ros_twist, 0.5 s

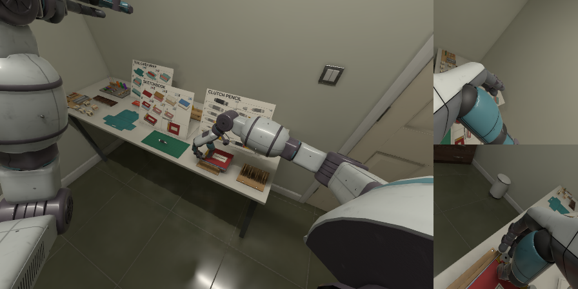R 652 -184 83, 1 -1 -100, 47 88 -1, 21, tips 21 37 153, 33 79 154, 9 79 154. L 717 18 691, 47 -83 -30, -86 -51 4, 119, tips 21 14 152, 30 -130 154, 6 -130 154. Base. Head -22 46. Camera 103 -31 749, 64 -26 -72, -38 -93 0

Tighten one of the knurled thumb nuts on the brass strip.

right_twist: {linear: {x: 0.003, y: 0.000, z: 0.000}, angular: {x: 0.00, y: 0.00, z: 1.72}}
right_gripper: {position: 0.021}
right_thumb: {thumb_x: 0.000, thumb_y: 0.000, thumb_z: 0.000}
right_index: {index_x: 0.000, index_y: 0.000, index_z: 0.000}
right_middle: {middle_x: 0.000, middle_y: 0.000, middle_z: 0.000}
left_twist: {linear: {x: 0.000, y: 0.000, z: 0.000}, angular: {x: 0.00, y: 0.00, z: 0.00}}
left_gripper: {position: 0.119}
left_thumb: {thumb_x: 0.000, thumb_y: 0.000, thumb_z: 0.000}
left_index: {index_x: 0.000, index_y: 0.000, index_z: 0.000}
left_middle: {middle_x: 0.000, middle_y: 0.000, middle_z: 0.000}
cmd_vel: {linear: {x: 0.000, y: 0.000}, angular: {z: 0.000}}
head: {pan: 0.00, tilt: 0.00}
